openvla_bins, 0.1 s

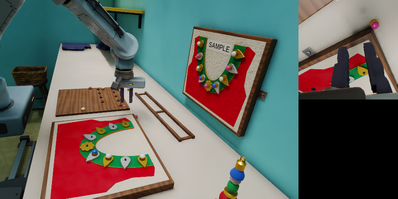R -97 -1 732, -6 91 41, 100 3 7, 20. Base. Camera 385, 8 -91 -41

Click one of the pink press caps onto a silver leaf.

125 125 140 127 128 128 72 128 128 128
